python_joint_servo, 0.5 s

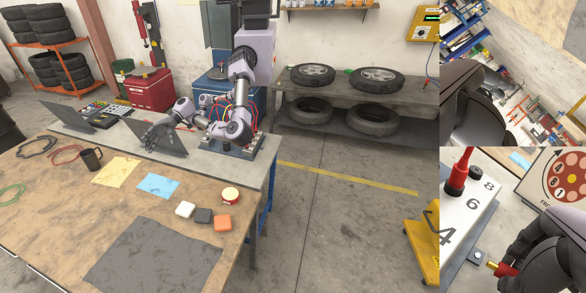R joints 9 8 61 -128 71 84, 423 -128 54, -2 7 -100, 22 97 7, 12, tips 15 30 124, 21 57 125, 5 57 125, -12 42 57, -28 39 51. L joints -27 62 131 -18 -101 0, 319 585 446, -25 95 -18, -93 -19 30, 96, tips 15 12 123, 26 -105 124, 5 -106 125, -16 -106 122, -40 -102 103. Torso joints 693. Base. Camera -167 1249 1019, 25 -75 -61, -96 -26 -8
right.servo_j([0.150, 0.134, 1.072, -2.241, 1.240, 1.474])
right.gripper.move(0.012)
right.move_thumb(0.015, 0.030, 0.124)
right.move_index(0.021, 0.057, 0.125)
right.move_middle(0.005, 0.057, 0.125)
right.move_ring(-0.012, 0.042, 0.057)
right.move_little(-0.028, 0.039, 0.051)
left.servo_j([-0.469, 1.081, 2.284, -0.309, -1.761, -0.004])
left.gripper.move(0.096)
left.move_thumb(0.015, 0.012, 0.123)
left.move_index(0.026, -0.105, 0.124)
left.move_middle(0.005, -0.106, 0.125)
left.move_ring(-0.016, -0.106, 0.122)
left.move_little(-0.040, -0.102, 0.103)
torso.move(0.693)
base.move(0.000, 0.000, 0.000)

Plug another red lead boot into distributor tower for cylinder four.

right.servo_j([-0.053, 0.327, 1.269, -1.945, 1.171, 1.067])
right.gripper.move(0.000)
right.move_thumb(0.018, 0.062, 0.110)
right.move_index(0.020, 0.039, 0.117)
right.move_middle(0.005, 0.043, 0.117)
right.move_ring(-0.011, 0.041, 0.057)
right.move_little(-0.027, 0.040, 0.051)
left.servo_j([-0.468, 1.078, 2.284, -0.312, -1.760, -0.007])
